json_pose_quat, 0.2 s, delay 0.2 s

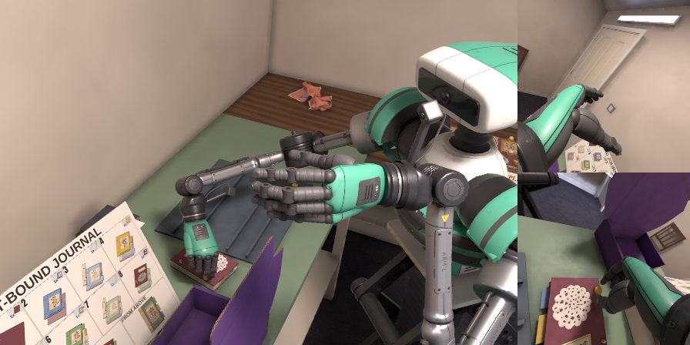R 521 -198 52, 1 0 -100, -11 99 0, 12, tips 15 27 124, 16 65 125, 6 44 74, -10 40 66, -22 39 59. L 500 179 610, 73 -67 -11, -68 -70 -22, 96, tips 15 12 123, 21 -106 124, 4 -106 125, -13 -107 122, -28 -104 102. Base. Camera 708 705 979, -27 -79 -56, -96 28 6
{"right": {"position": [0.521, -0.198, 0.052], "rotation": [0.004, -0.055, 0.998, 0.001], "gripper": 0.012, "thumb": [0.015, 0.027, 0.124], "index": [0.016, 0.065, 0.125], "middle": [0.006, 0.044, 0.074], "ring": [-0.010, 0.040, 0.066], "little": [-0.022, 0.039, 0.059]}, "left": {"position": [0.500, 0.179, 0.610], "rotation": [0.170, 0.658, -0.347, 0.646], "gripper": 0.096, "thumb": [0.015, 0.012, 0.123], "index": [0.021, -0.106, 0.124], "middle": [0.004, -0.106, 0.125], "ring": [-0.013, -0.107, 0.122], "little": [-0.028, -0.104, 0.102]}, "base": [0.000, 0.000, 0.000]}

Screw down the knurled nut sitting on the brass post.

{"right": {"position": [0.520, -0.198, 0.053], "rotation": [0.004, -0.054, 0.999, 0.000], "gripper": 0.008, "thumb": [0.015, 0.033, 0.125], "index": [0.016, 0.061, 0.125], "ring": [-0.010, 0.040, 0.067]}}
